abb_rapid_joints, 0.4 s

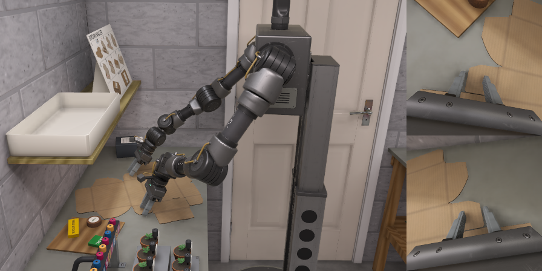R joints 41 7 -48 31 -22 -15 38, 688 -141 17, 55 31 -78, 43 -90 -5, 40. L joints 30 18 -64 75 -19 -68 105, 539 168 17, 44 17 -88, 44 -90 5, 40. Torso joints 938. Camera 141 1475 871, 11 -92 -37, -99 -13 1
T_ROB_R: MoveAbsJ [41.3,7.4,-48.2,31.4,-22.0,-14.9,38.4], vmax, fine, tool0;
T_ROB_R: g_MoveTo 39.8;
T_ROB_L: MoveAbsJ [29.7,18.4,-63.5,75.3,-18.6,-67.9,104.9], vmax, fine, tool0;
T_ROB_L: g_MoveTo 40.0;
Set_torso [937.9];

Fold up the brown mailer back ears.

T_ROB_R: MoveAbsJ [37.8,9.7,-47.1,43.7,-25.5,-32.6,48.9], vmax, fine, tool0;
T_ROB_R: g_MoveTo 40.1;
T_ROB_L: MoveAbsJ [30.3,19.5,-57.7,72.0,-28.4,-60.2,99.5], vmax, fine, tool0;
T_ROB_L: g_MoveTo 40.5;
